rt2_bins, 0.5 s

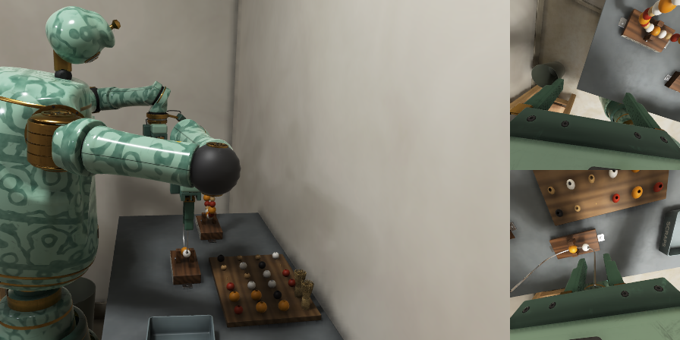R 364 -128 165, 0 0 -100, -13 -99 0, 32. L 360 332 215, 0 -1 -100, 1 -100 1, 110. Base. Camera 123 -1173 583, 35 90 -25, 94 -35 6

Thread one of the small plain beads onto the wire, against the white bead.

0 128 128 143 128 127 128 189 128 128 128 128 128 128 0 128 128 128
